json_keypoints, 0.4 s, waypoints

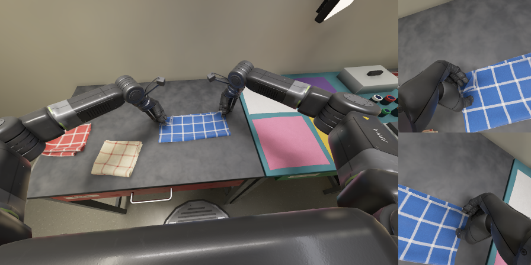R 522 -157 870, -41 16 -90, 89 -12 -43, 32, tips 15 23 125, 21 70 126, 4 70 125, -13 69 122, -27 71 110. L 501 114 872, -35 -38 -86, -89 -15 43, 31, tips 15 -24 124, 21 -70 125, 4 -70 126, -13 -70 122, -28 -72 109. Base. Head -5 56. Camera 71 -6 1412, 54 -5 -84, -9 -100 0
{"right": {"points": [571.6, -177.0, 977.5, 499.1, -154.2, 881.1, 545.2, -160.5, 858.8], "thumb": [14.9, 23.2, 124.5], "index": [21.1, 69.8, 125.6], "middle": [3.8, 69.8, 125.3], "ring": [-12.6, 69.5, 121.8], "little": [-27.4, 71.5, 109.7]}, "left": {"points": [543.1, 158.8, 974.4, 478.1, 109.8, 882.6, 523.5, 117.7, 860.5], "thumb": [15.0, -23.7, 124.4], "index": [21.0, -69.8, 125.2], "middle": [3.6, -69.8, 125.6], "ring": [-12.5, -70.1, 121.8], "little": [-27.5, -71.8, 109.3]}, "base": [0.0, 0.0, 0.000], "head": [-0.087, 0.976]}

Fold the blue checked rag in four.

{"right": {"points": [575.0, -179.7, 984.2, 503.0, -157.0, 887.5, 549.0, -163.3, 865.4], "thumb": [14.9, 23.6, 124.9], "index": [21.2, 69.7, 125.5], "middle": [3.8, 70.1, 125.3], "ring": [-12.8, 70.3, 122.0], "little": [-27.1, 72.2, 109.6]}, "left": {"points": [547.1, 162.6, 981.1, 482.0, 113.5, 889.3, 528.4, 121.5, 866.9], "thumb": [14.9, -23.0, 124.6], "middle": [3.7, -69.6, 125.0], "ring": [-12.7, -70.1, 122.0], "little": [-27.5, -72.5, 109.3]}, "base": [0.0, -0.1, 0.000], "head": [-0.085, 0.976]}
